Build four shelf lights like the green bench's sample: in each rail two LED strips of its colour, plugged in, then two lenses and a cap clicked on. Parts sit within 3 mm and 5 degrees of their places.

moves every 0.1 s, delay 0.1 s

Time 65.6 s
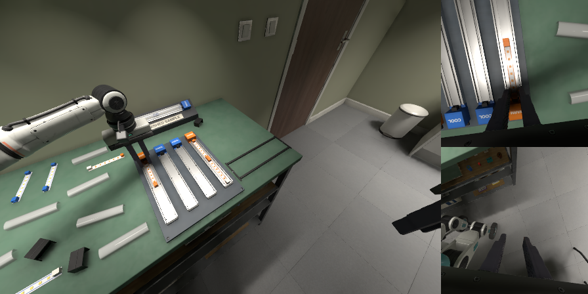C547 R605588273500600500600500509038e642540211 L432618338500600500418500442021e392552274 E500546

hold
hold
E508500
E532500
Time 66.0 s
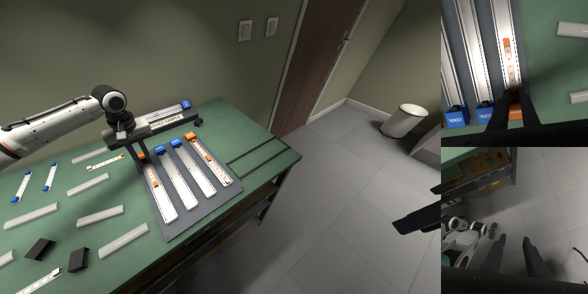C547 R605588273500600500600500509038e642540211 L432618338500600500418500442021e392552274 E500546

E564500
E590500
E598500
E585500
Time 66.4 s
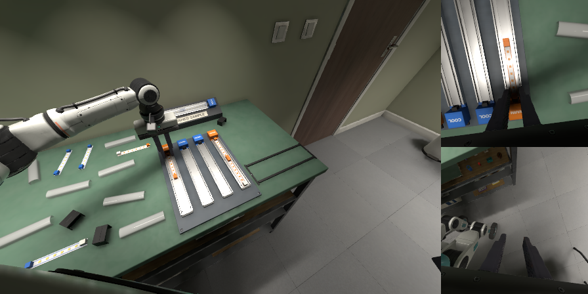C547 R613588251500600500599500488038e636540182 L458618351500600500408500461021e405552298 E513546

E555500
hold
hold
hold
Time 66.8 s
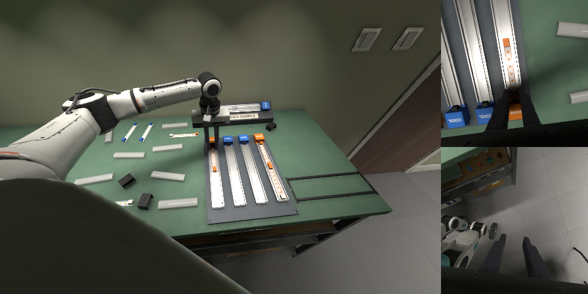C547 R615588219500600500591500459038e618540146 L497618359500600500401500490021e430552323 E529546

hold
hold
hold
L499492500500499500500e499494501
L496485501499496500500e497491501
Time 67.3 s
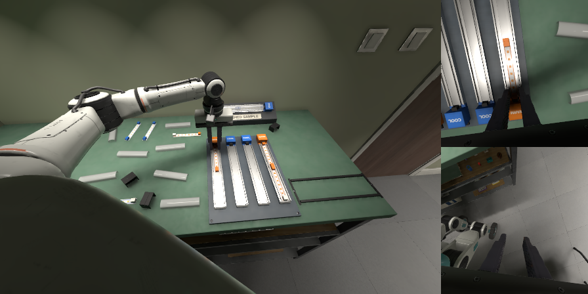C547 R615588217500600500591500458038e617540145 L498617359500600500400500490021e431552324 E530546

L483482507498486500500e490491499
L470482513497475500500e484493497
L463487517496468499500e478494494
L460493519496464498500e476496492
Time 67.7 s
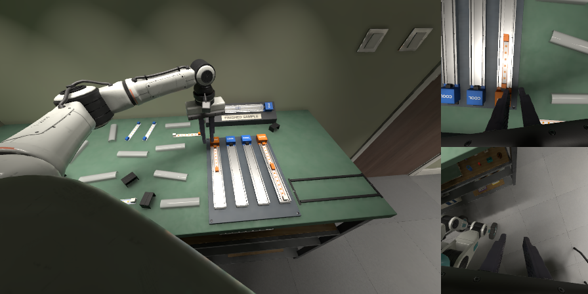C547 R615588217500600500591500458038e617540145 L489610363501600497407500464021e427548324 E530546

L459497519497464497500e475496491
L459499519497464497500
L459500520497464497500
L460500520498464497500
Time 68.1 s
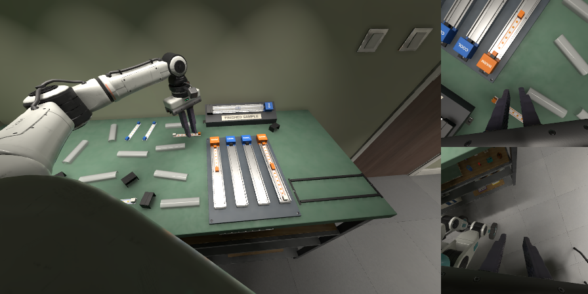C547 R615588217500600500591500458038e617540145 L471608371508599494440500420021e416546320 E530546

L460500520498464497500
L460500521499464496500
L459500522500464496500
L459499522500464496500
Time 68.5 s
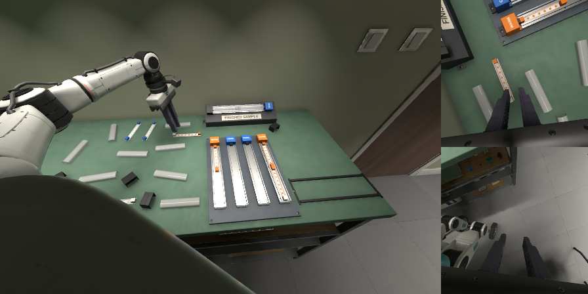C547 R615588217500600500591500458038e617540145 L453608380516599499491500400021e408546315 E530546

L459499522501464496500
L459500522501464496500
L458500522502464496500
L458500523503464497500
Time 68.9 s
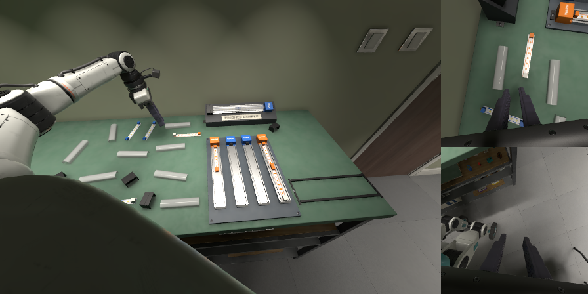C547 R615588217500600500591500458038e617540145 L435608390521597510545500411021e402545311 E530546

L457502523503464497500e492494495
L457503523503464497500
L456504523504464498500
L457506521504465499500
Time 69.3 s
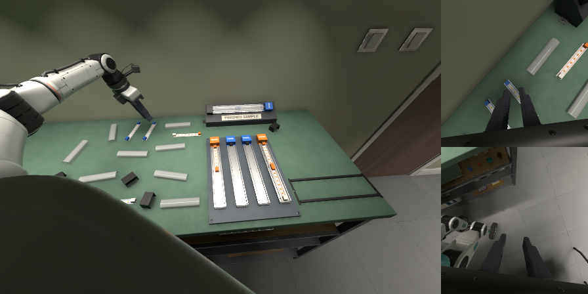C547 R615588217500600500591500458038e617540145 L415609400516596524585499448021e398543308 E530546

L463507518504470499500
L471507515503476500500
L480505510502484500500
L489502506501491500500
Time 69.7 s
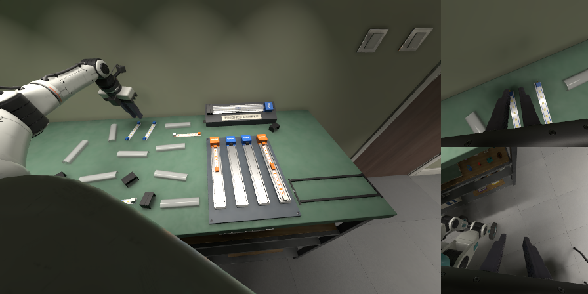C547 R615588217500600500591500458038e617540145 L401612407505594533599500487021e399544309 E530546

L495501502501496500500
hold
L500500500500500501500
hold
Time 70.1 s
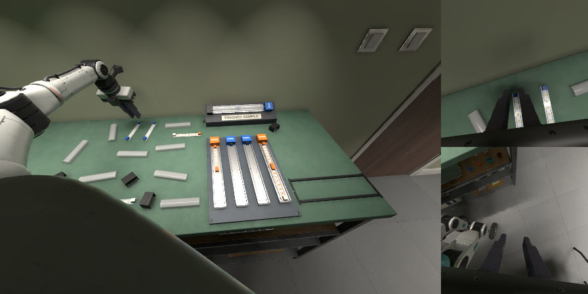C547 R615588217500600500591500458038e617540145 L398612408503594534600500493021e400545309 E530546

hold
L499507500
L499513500
L499516500
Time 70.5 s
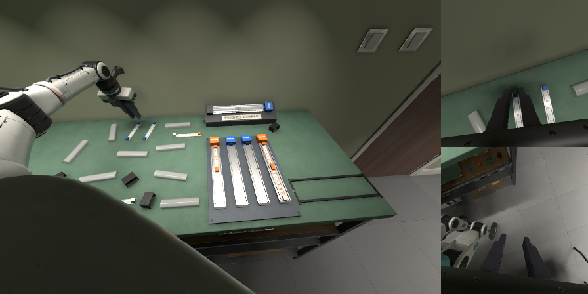C547 R615588217500600500591500458038e617540145 L398614408502594534600500492021e400545310 E530546

L499516499
L500511500
L500507500
hold
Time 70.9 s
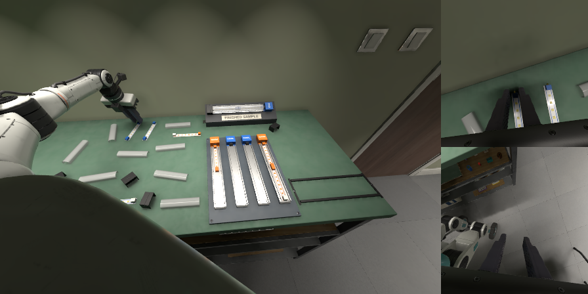C547 R615588217500600500591500458038e617540145 L398620408502594534600500492021e401547310 E530546

hold
L500500500500500500479
hold
hold
hold
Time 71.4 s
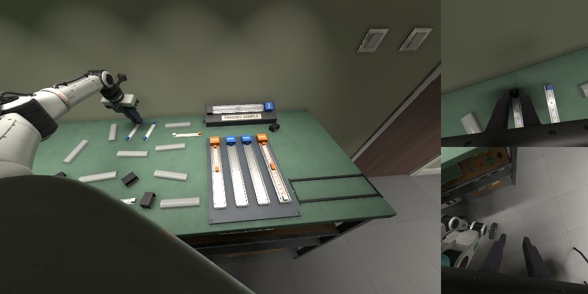C547 R615588217500600500591500458038e617540145 L398621408502594534600500492015e401547310 E530546

hold
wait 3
L500492500
L501483499
L504471496
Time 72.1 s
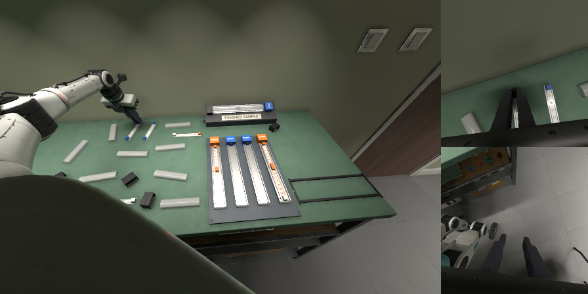C547 R615588217500600500591500458038e617540145 L398619408502594534600500492011e401547310 E530546

L510465491
L521467481500499500500
L532474470
L540485462499499499500
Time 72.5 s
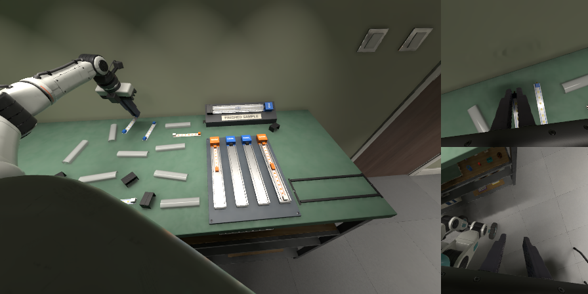C547 R615588217500600500591500458038e617540145 L403606403502594535600501493011e395542305 E530546

L544494459499498499500
L546499458499498499500
L547501457
L547501457498498499500
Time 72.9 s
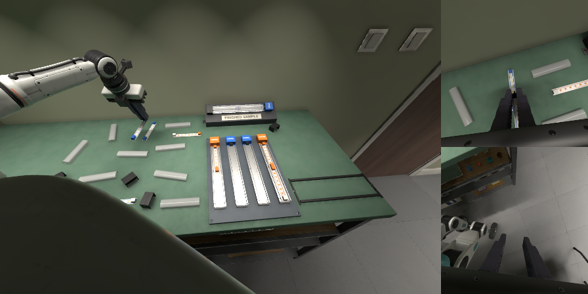C547 R615588217500600500591500458038e617540145 L422601387501594535600501496011e387537296 E530546

L547501457
L547502457499498500500
L546501457
L547501458499498499500
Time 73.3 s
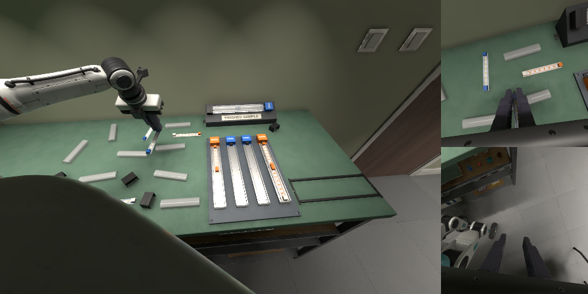C547 R615588217500600500591500458038e617540145 L442601368500594535600501499011e386536295 E530546

L547501458499498499500e514508519
L546501458
L546500458499498500500
L546501458
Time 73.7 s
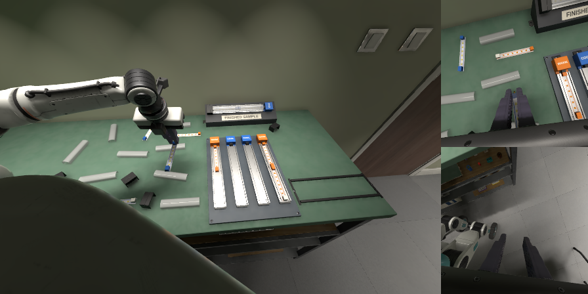C547 R615588217500600500591500458038e617540145 L463601350500594535600500501011e392540302 E530546

L546500459500498500500
L546500458500498500500
L546501457499498499500e558512530
L547501458499498499500e563495529
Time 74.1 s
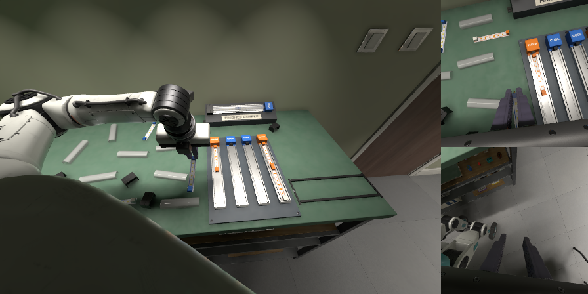C547 R615588217500600500591500458038e617540145 L483601331498594535600500504011e410549316 E530546

L546500458e569481525
L546500458499498500500e573472519
L546502458e575467510
Re500499500 L545508459499498499500e573468501
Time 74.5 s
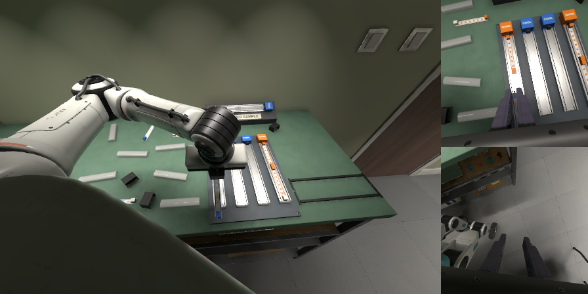C547 R615588217500600500591500458038e617540145 L503601313497594535600500507011e441543328 E530546

L540514462499498499500e566484493
L528519473e543502492
L515522486
L506519495
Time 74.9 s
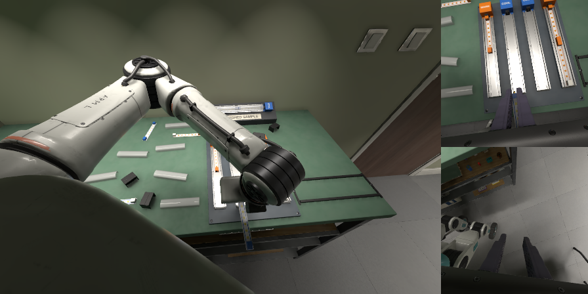C547 R615588217500600500591500458038e616540145 L520607298496594535600501510011e468535326 E530546

L502511498
L500505499
hold
hold
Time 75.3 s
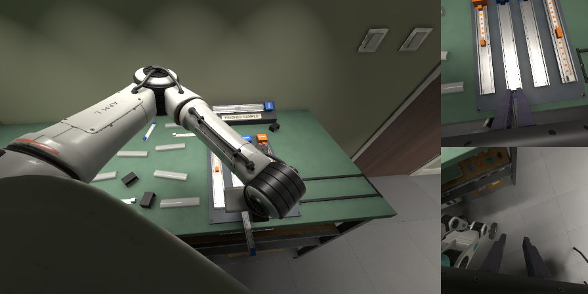C547 R615588217500600500591500458038e617540145 L522613296497594534600500509011e470539326 E530546

hold
L501504501
L501508501
L500508501
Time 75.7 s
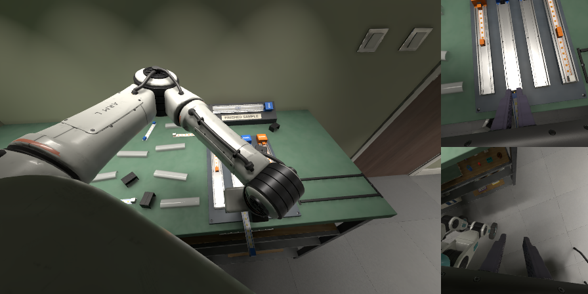C547 R615588217500600500591500458038e617540145 L522614297497594534600500510011e470539326 E530546

L500505502
L499503504
L499502505
L499502506
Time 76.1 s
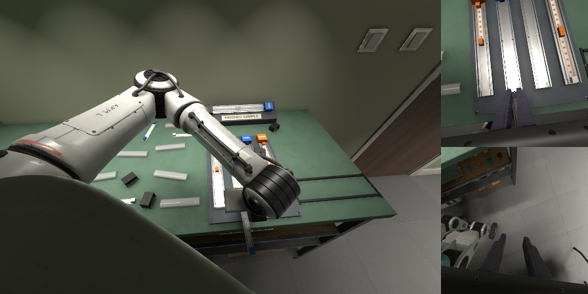C547 R615588217500600500591500458038e617540145 L521616298497594534600500510011e470541326 E530546

L500502507
L499502510
L499501513
L499501515
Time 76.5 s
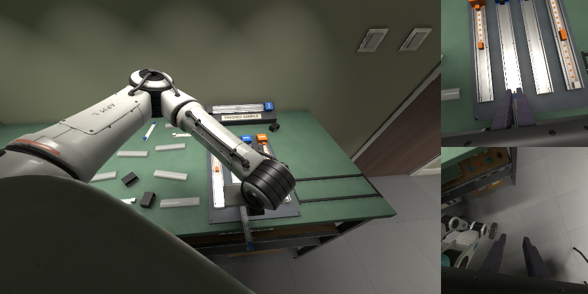C547 R615588217500600500591500458038e617540145 L521617302497594534600500509011e467541327 E530546

L499500514
L499500508
L499500503
hold
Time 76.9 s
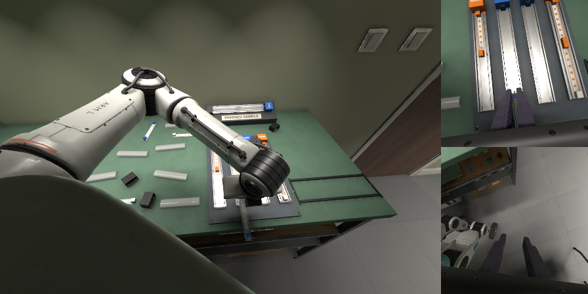C547 R615588217500600500591500458038e617540145 L521617306497594534600500509011e463540327 E530546

L500500500
L500500502
L499500511
L498500523e487493502
L497500538
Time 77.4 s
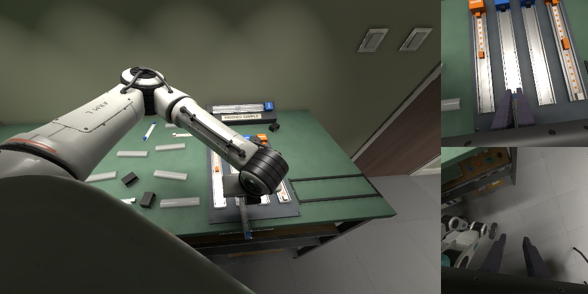C547 R615588217500600500591500458038e617540145 L520617308497594534600500509011e462540327 E530546

L496500548
L495500552
L495500553
L495500553
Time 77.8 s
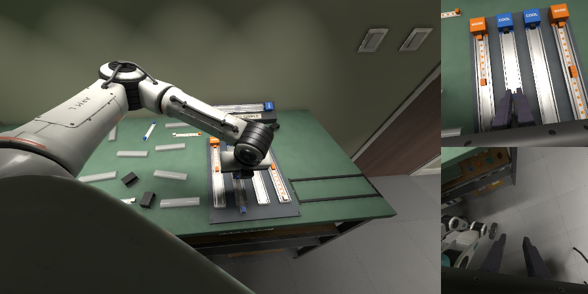C547 R615588217500600500591500458038e617540145 L519617327497594533600500510011e451537328 E530546

L495500552e488495500
L495499548
L496499543
L497500531
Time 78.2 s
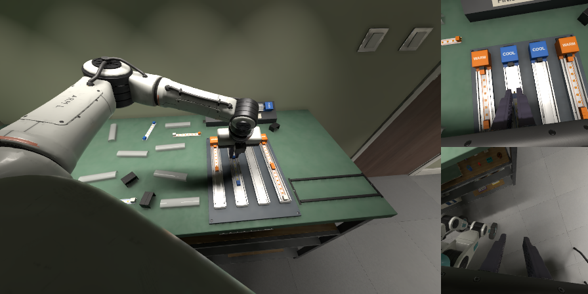C547 R615588217500600500591500458038e617540145 L516616350497594533600500509011e445536328 E530546

L498500520501499500510
L499500509501500500508
hold
hold
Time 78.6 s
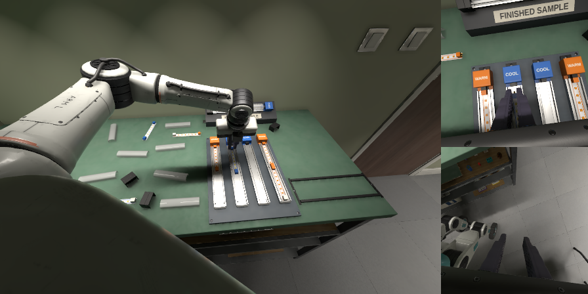C547 R615588217500600500591500458038e617540145 L515616360497594534600500510011e444536328 E530546

L500500500
L500500500
L500500499499499500500
L500501495494499500500
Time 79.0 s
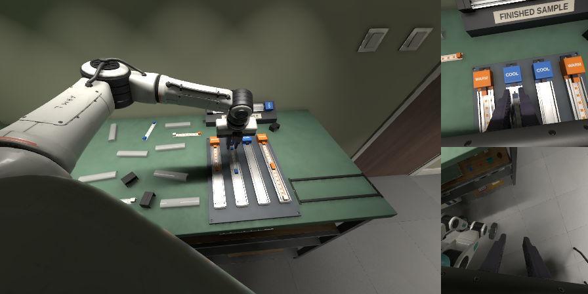C547 R615588217500600500591500458038e617540145 L515616360497594534600500509019e444536328 E530546

L501502490488500499500
L502502488485501499500
L501501488485500499500
L502501488485500498500
